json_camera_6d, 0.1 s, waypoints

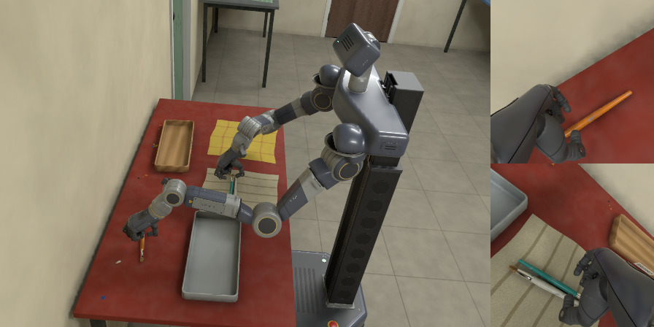R -53 60 1707, 22 79 57, -97 14 18, 21, tips 17 22 106, 17 72 108, 7 44 74, -10 40 66, -22 40 59. L -348 249 1471, -8 80 60, 99 -2 15, 20, tips 17 -22 106, 17 -71 108, 6 -44 74, -10 -40 65, -21 -40 59. Base. Camera 1135, 8 -80 -60
{"right": {"position": [-0.053, 0.060, 1.707], "rotation": [-0.064, 0.592, -0.804, -0.974, 0.137, 0.178], "gripper": 0.021, "thumb": [0.017, 0.022, 0.106], "index": [0.017, 0.072, 0.108], "middle": [0.007, 0.044, 0.074], "ring": [-0.010, 0.040, 0.066], "little": [-0.022, 0.040, 0.059]}, "left": {"position": [-0.348, 0.249, 1.471], "rotation": [-0.135, -0.601, 0.788, 0.988, -0.021, 0.154], "gripper": 0.020, "thumb": [0.017, -0.022, 0.106], "index": [0.017, -0.071, 0.108], "middle": [0.006, -0.044, 0.074], "ring": [-0.010, -0.040, 0.065], "little": [-0.021, -0.040, 0.059]}, "base": [0.000, 0.000, 0.000]}

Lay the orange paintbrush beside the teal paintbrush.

{"right": {"position": [-0.053, 0.060, 1.707], "rotation": [-0.064, 0.592, -0.804, -0.974, 0.137, 0.178], "gripper": 0.021, "thumb": [0.017, 0.022, 0.106], "index": [0.017, 0.072, 0.108], "middle": [0.007, 0.044, 0.074], "ring": [-0.010, 0.040, 0.065], "little": [-0.022, 0.040, 0.059]}, "left": {"position": [-0.349, 0.250, 1.472], "rotation": [-0.137, -0.602, 0.787, 0.987, -0.017, 0.158], "gripper": 0.020, "thumb": [0.017, -0.022, 0.106], "index": [0.016, -0.071, 0.108], "middle": [0.006, -0.044, 0.074], "ring": [-0.010, -0.040, 0.065], "little": [-0.021, -0.040, 0.059]}, "base": [0.000, 0.000, 0.000]}
